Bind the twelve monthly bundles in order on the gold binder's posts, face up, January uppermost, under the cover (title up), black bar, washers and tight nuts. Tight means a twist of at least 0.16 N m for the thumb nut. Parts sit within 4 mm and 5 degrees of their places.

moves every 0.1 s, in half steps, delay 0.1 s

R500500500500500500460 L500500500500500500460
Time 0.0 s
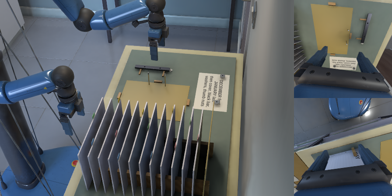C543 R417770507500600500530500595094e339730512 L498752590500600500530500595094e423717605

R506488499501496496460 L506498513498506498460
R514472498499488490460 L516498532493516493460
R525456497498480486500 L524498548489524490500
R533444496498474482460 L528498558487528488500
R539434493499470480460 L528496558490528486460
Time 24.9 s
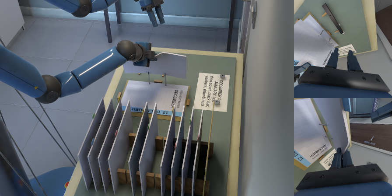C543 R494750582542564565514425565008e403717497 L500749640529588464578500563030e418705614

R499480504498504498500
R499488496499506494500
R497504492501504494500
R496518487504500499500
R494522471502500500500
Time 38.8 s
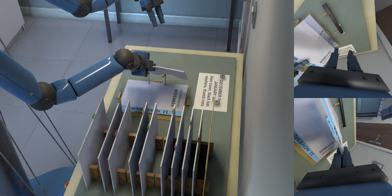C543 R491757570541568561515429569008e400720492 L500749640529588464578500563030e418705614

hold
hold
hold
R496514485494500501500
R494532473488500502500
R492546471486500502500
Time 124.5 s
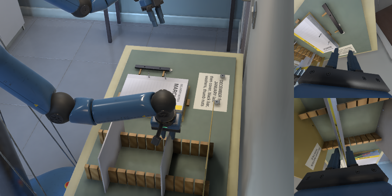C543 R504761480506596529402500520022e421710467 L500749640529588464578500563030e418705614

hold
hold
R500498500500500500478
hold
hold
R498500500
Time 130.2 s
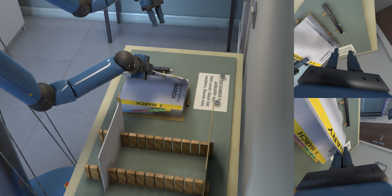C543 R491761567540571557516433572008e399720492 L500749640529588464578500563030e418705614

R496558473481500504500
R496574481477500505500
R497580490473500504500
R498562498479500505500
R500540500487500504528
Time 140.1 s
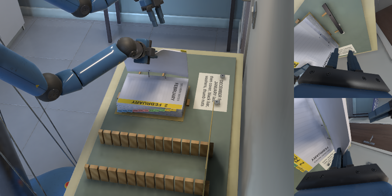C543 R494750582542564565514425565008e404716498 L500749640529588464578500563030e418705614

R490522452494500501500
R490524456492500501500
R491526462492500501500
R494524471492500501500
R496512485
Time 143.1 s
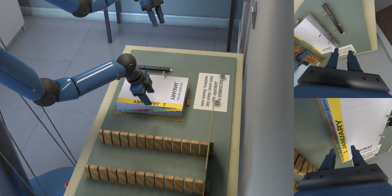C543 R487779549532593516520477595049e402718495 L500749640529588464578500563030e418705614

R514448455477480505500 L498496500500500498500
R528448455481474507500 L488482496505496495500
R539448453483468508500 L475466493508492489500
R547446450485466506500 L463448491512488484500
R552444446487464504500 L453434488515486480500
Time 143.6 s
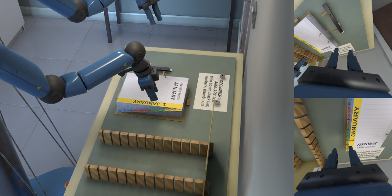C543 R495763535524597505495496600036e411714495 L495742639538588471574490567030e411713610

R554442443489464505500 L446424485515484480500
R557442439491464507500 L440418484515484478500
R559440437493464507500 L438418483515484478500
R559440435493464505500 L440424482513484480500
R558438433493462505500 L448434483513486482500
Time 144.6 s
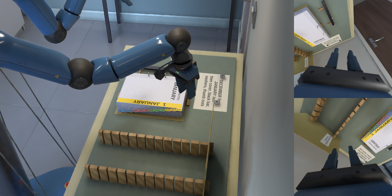C543 R523731500512599504434505575036e438691485 L473713632564577498552458575030e391725597

R528434427495462503500
R522434428495462503500
R517436432495462503500
R513438435494462503500
R508444441494464503500
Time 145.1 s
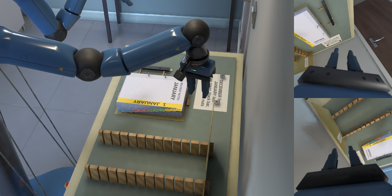C543 R530713480506600503411504546036e448676475 L473714632564577498552459575030e391725597

R505448446495464503500
R504454454495462503500
R501462462495462503500
R500470472496468501500
R499476478498474502500
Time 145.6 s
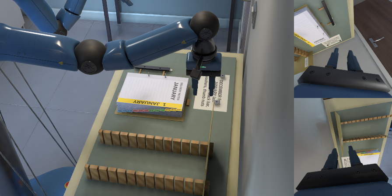C543 R531700467503600500401503510036e453663468 L473714632564577498552459575030e391725597

R498488488498486502500
hold
R500500502500500500500
hold
R500498500 B500501499
B503508495
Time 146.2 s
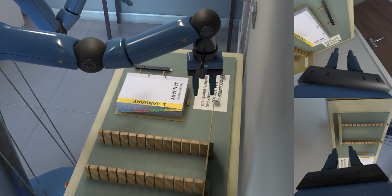C543 R531698465502600500400502503036e453662468 L473714632564577498552459575030e391725597

B508521486
B513535477
B517545470
B520551466
B520552465
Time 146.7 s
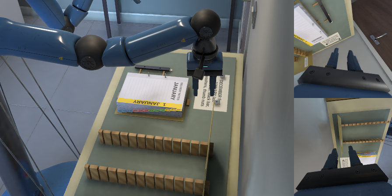C543 R531698465502600500401502510036e455662474 L485713636564576494556458571030e401725607

B518548468
B515539473
B511527480
B505512490
hold
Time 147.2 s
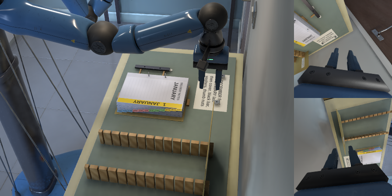C543 R536698471501600499402502521036e459662486 L509714646563577486564459565030e421725624

hold
hold
hold
hold
hold
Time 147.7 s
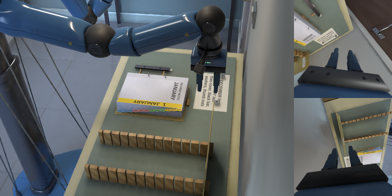C543 R534698468502600500402502521036e459662485 L507713643563577487564458564030e421725624

hold
hold
hold
hold
R498502500 L498502500
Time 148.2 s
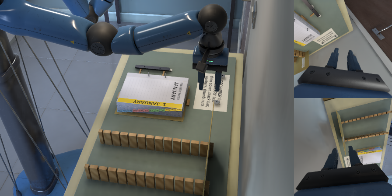C543 R535698470502600500402502521036e459662486 L508714644563577486564459564030e421725624

R500514502e500514500 L500514502e500514500
R502526502e500528500 L502528502e502528500
R502538502e500538500 L502538500e502538500
R502546500e500542500 L500546500e496542497
R498552498e498546500 L498552500e492544497
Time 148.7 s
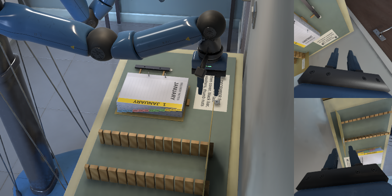C543 R535704470502600500402502521036e459667486 L508719644563577486564459564030e421730624

R498544498e500544500 L498544500e496542497
R498538500e500540500 L498538500e500540500
R498538502e500540500 L500538500e500540500
R500538502e500540500 L500538500e502540500
R500540500e500542500 L500542500e500542500
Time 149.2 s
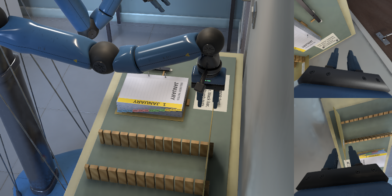C543 R535716470502600500402502521036e459679486 L508732644563577487564459564030e420741624

R500542500e500542500 L500542500e500542500
R500540500e500540500 L500540500e500540500
R500538500e500538500 L500536500e502540500
R498538500e500540500 L498538500e500540500
R498538500e500540500 L498538500e500540500
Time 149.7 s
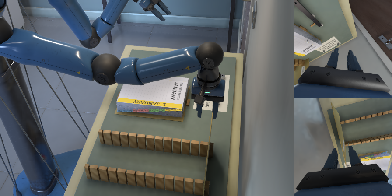C543 R535728470502600500402502521036e459690486 L508743644563577487564459564030e420753624

R500538500e500540500 L500538500e500540500
R500538500e500540500 L500538500e502540500
R500532500e500538500 L500534500e504540503
R500522500e502530500 L500522500e507532505
R500510500 L500510500e506516503
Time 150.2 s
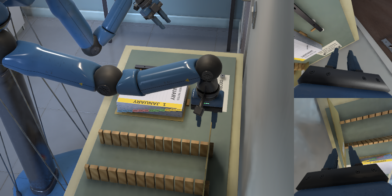C543 R535738470502600500402502521036e459701486 L508754644563577487564459564030e421764624

hold
hold
L498500500
hold
R500502500
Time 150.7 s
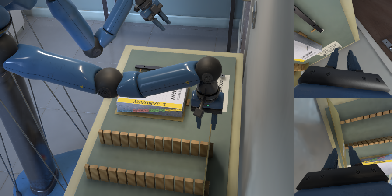C543 R535740470502600500402502521036e459703486 L508755644563577486564459564030e421766624

R508522501500498502500
R518550502
R514570502502498502500
R506580501
R500566498
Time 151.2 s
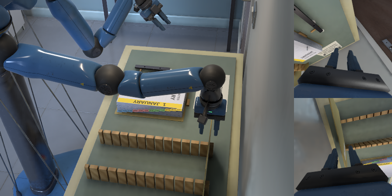C543 R538749470500600500402500520036e460700486 L508755644563577486564459564030e421766624

R500544500
R500520500
R500506500
hold
R500500500500500500464
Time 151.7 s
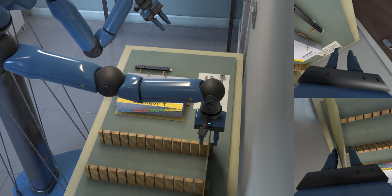C543 R538760470500600500402500520036e459701486 L508755644563577487564459564030e421766624

hold
hold
hold
R498498500
hold
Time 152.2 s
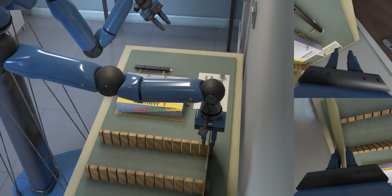C543 R538760470500600500402500520013e459701486 L508755644563577487564459564030e421766624

hold
hold
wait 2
R500478502
R501454504
R500432512
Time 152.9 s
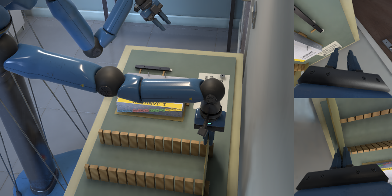C543 R538759470500600500402500520007e459702486 L508755644563577487564459564030e421766624

R497418520
R496412530
R497414540500502500500
R502428559508510497500
R512440574517518492500
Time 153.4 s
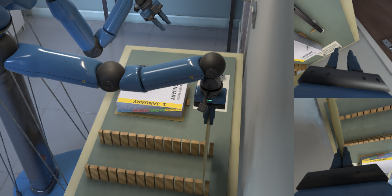C543 R538736478501600501402500522007e461697490 L508755644563577487564459564030e421766624

R517452583522524489500
R518462589526526489500
R512472590527526492500
R506478590527526494500
R499486581527524496500
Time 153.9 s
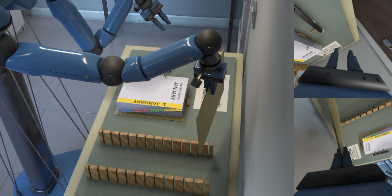C543 R542725502512597522410501544007e461700496 L508755644563577487564459564030e421766624

R492492572529524498500
R484500560528524502500
R479508550527524506500
R473512539529524508500
R470516530529524512500
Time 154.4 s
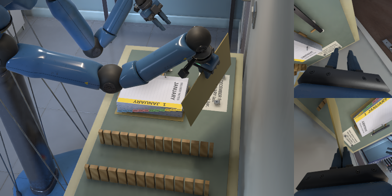C543 R539724518518589541422488561007e458711499 L508755644563577486564459564030e421766624

R466520526526522516500
R464522525526520518500
R462524529526520518500
R459524531526520520500
R455526536523520521500
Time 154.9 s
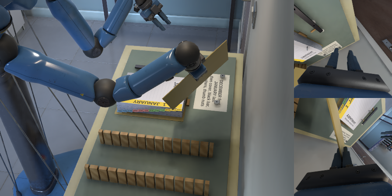C543 R529731527517578560442459570007e450728498 L508755644563577486564459564030e421766624

R452528542523520523500
R449530552523520523500
R444532555523520521500
R438532558523518521500
R433532562523518523500
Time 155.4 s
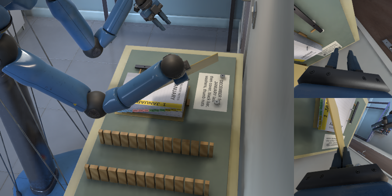C543 R516739539515568572465436568007e440741501 L508755644563577486564459564030e421766624

R429532561523520523500
R427530559523520523500
R428530553523518523500
R433530547525518522500
R443532537526518520500
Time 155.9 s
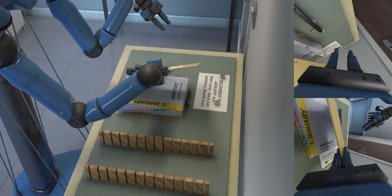C543 R495749557516553583496416555007e415760506 L508755644563577486564459564030e421766624

R452536524524514517500
R473544508519506509500
R490546497514502500500
R499536494510500497500
R501522496506500499500
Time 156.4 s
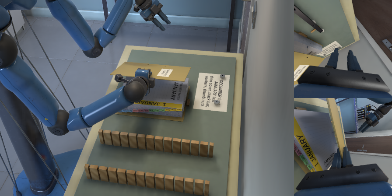C543 R487759561519540589508409539007e402766505 L508755644563577486564459564030e421766624

R500510498
hold
hold
R498514502504500499500
R495528503506500499500
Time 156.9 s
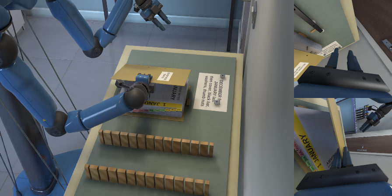C543 R487762560520538590508407537007e400767505 L508755644563577486564459564030e421766624

R496530501506500499500
R498522500
R498516498504500499500
R498510498
hold
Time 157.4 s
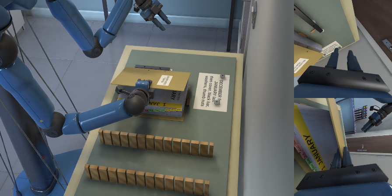C543 R487769560520534592507406534007e397768505 L508755644563577486564459564030e421766624

hold
hold
R500504500
R500512500504500501500
R498518498506500499500
R499524496508500497500
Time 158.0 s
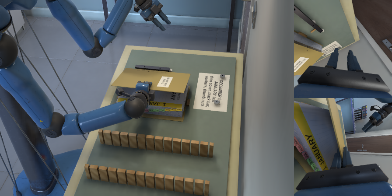C543 R487771560520533592507406533007e397768505 L508755644563577486564459564030e421766624

R497538494515500496500
R497546494519500496500
R499530496514500498500
R500510498
hold
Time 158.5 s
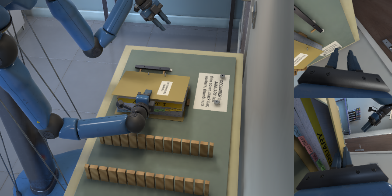C543 R486781559521521596505402521007e394768504 L508755644563577487564459564030e421766624

hold
hold
hold
R498496500
R498496502
hold
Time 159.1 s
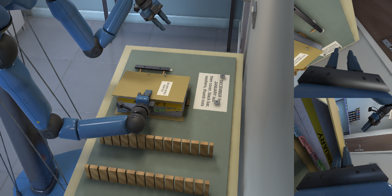C543 R486781559521522595505402521007e394768504 L508755644563577487564459564030e421766624

hold
R500498500500500500540
R500498500500500500540
R500498500502500500540
R500500500502500500540
R500500500500500500531
